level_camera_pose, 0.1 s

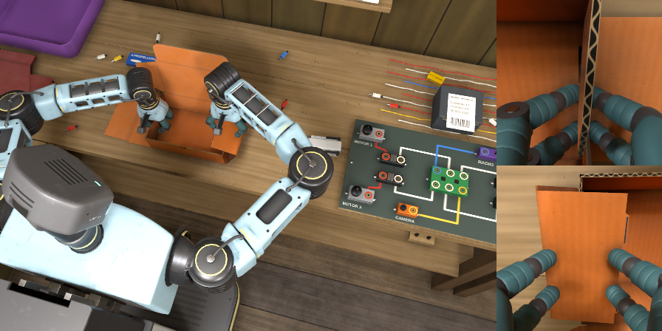R -93 1081 600, 0 100 0, -97 0 26, 43, tips 19 -27 131, 19 32 131, -19 33 131, -19 -26 131. L -313 1164 658, 1 100 3, -96 0 26, 0, tips 18 8 130, 19 -5 129, -19 -1 128, -19 13 130. Base. Camera 1181, -4 91 40, 100 4 0
R477770400500600500403500526043t500500500i500500500m500500500r500500500 L422791415501600503404500526000t500500500i500500500m500500500r500500500 B500500500

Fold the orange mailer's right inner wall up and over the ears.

R477769400500600500403500526034t500504499i500492499m500491499r500507499 L422793414501600503404500526000t501491497i500512495m500508496r500489496
